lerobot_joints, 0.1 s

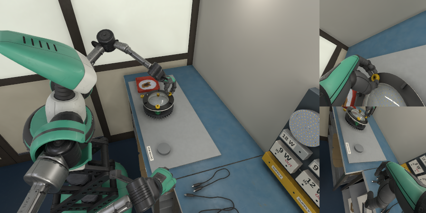R joints 100 116 -75 125 120 -69 -36, 362 -381 955, 1 0 -100, 71 70 1, 30, tips 16 16 107, 16 78 107, 6 43 74, -10 40 66, -21 39 60. L joints 136 41 -125 106 72 -72 93, 589 193 909, 0 2 -100, -89 -45 0, 17, tips 16 -32 124, 24 -63 125, 6 -65 125, -10 -40 61, -21 -40 55. Torso joints 167. Base. Camera 296 -664 1605, 19 72 -67, 96 -27 -1
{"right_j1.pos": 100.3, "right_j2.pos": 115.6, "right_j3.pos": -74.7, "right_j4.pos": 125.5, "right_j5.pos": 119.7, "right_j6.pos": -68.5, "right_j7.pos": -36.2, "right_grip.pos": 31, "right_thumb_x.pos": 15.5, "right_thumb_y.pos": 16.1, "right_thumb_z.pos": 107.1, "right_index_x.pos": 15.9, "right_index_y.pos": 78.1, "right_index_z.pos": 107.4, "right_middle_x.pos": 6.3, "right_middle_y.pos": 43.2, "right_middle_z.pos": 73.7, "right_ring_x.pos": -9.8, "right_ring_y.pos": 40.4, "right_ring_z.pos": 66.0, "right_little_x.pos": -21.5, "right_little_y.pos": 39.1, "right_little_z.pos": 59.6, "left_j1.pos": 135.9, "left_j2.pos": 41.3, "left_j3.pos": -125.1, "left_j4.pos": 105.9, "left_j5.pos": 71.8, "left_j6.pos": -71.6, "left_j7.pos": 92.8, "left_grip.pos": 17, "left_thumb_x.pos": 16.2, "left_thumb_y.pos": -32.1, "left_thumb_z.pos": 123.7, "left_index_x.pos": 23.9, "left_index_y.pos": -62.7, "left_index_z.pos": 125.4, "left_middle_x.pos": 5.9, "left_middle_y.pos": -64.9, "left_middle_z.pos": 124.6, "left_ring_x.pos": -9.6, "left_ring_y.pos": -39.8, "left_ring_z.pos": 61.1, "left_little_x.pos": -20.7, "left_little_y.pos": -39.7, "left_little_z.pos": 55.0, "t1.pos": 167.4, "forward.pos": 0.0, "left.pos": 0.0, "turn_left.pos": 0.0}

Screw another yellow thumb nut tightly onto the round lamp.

{"right_j1.pos": 100.3, "right_j2.pos": 115.7, "right_j3.pos": -74.6, "right_j4.pos": 125.5, "right_j5.pos": 119.8, "right_j6.pos": -68.6, "right_j7.pos": -36.2, "right_grip.pos": 31, "right_thumb_x.pos": 15.6, "right_thumb_y.pos": 15.2, "right_thumb_z.pos": 108.0, "right_index_x.pos": 15.7, "right_index_y.pos": 78.6, "right_index_z.pos": 107.6, "right_middle_x.pos": 6.3, "right_middle_y.pos": 43.2, "right_middle_z.pos": 73.8, "right_ring_x.pos": -9.9, "right_ring_y.pos": 40.4, "right_ring_z.pos": 66.0, "right_little_x.pos": -21.3, "right_little_y.pos": 39.1, "right_little_z.pos": 59.7, "left_j1.pos": 132.9, "left_j2.pos": 52.5, "left_j3.pos": -121.2, "left_j4.pos": 108.8, "left_j5.pos": 71.9, "left_j6.pos": -57.6, "left_j7.pos": 62.6, "left_grip.pos": 1, "left_thumb_x.pos": 14.3, "left_thumb_y.pos": -35.2, "left_thumb_z.pos": 122.6, "left_index_x.pos": 22.9, "left_index_y.pos": -58.2, "left_index_z.pos": 124.2, "left_middle_x.pos": 6.0, "left_middle_y.pos": -61.6, "left_middle_z.pos": 124.4, "left_ring_x.pos": -9.6, "left_ring_y.pos": -40.8, "left_ring_z.pos": 60.0, "left_little_x.pos": -20.6, "left_little_y.pos": -40.4, "left_little_z.pos": 53.8, "t1.pos": 166.8, "forward.pos": -0.1, "left.pos": 0.1, "turn_left.pos": 0.0}
